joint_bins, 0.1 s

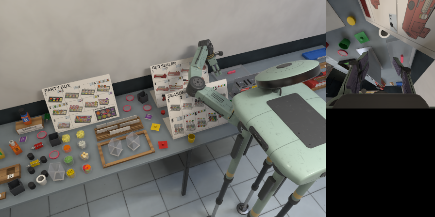R joints -41 104 85 80 -129 -85 -116, 775 -113 960, -12 -46 -88, 97 -26 0, 64. Torso joints 610. Base. Camera -467 773 2107, 65 -25 -72, -35 -94 0

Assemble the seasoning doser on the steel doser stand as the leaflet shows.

131 131 133 131 134 132 118 135 128 128 128 128
